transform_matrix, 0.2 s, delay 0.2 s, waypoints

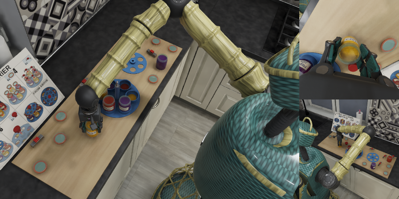R 636 170 988, 0 0 -100, 82 58 0, 54. Base. Camera 233 544 2036, 22 -51 -83, -84 -54 11
matrix: -0.576 0.817 0.000 0.636 0.817 0.576 0.004 0.170 0.003 0.003 -1.000 0.988; gripper: 0.054
base: 0.000 0.000 0.000

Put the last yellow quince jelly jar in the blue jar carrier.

matrix: -0.574 0.819 0.003 0.611 0.819 0.574 0.000 0.120 -0.002 0.002 -1.000 1.054; gripper: 0.044
